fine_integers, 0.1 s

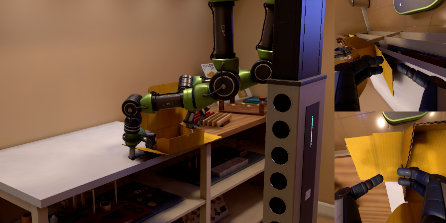R 436 -152 59, 7 -8 -99, 5 100 -8, 27, tips 0 -22 129, 12 21 131, -12 22 131. L 388 247 51, 10 -70 -71, 20 71 -67, 26, tips 0 22 129, 12 -21 131, -12 -21 131. Base. Camera -718 1454 563, 62 -75 -21, -77 -64 -1
43647,-15221,5888,732,30657,-1225,2657,0,-2211,12925,1152,2116,13051,-1151,2196,13095,38800,24736,5142,2215,27511,-11054,2612,0,2202,12925,1151,-2118,13050,-1152,-2123,13075,0,0,0

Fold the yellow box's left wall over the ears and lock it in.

43685,-15244,5434,773,30693,-1371,2929,0,-2200,12918,1152,2272,13177,-1152,2580,13377,39060,24547,2092,2263,27422,-11395,2620,0,2215,13000,1151,-2070,13035,-1152,-2134,13067,10,5,4
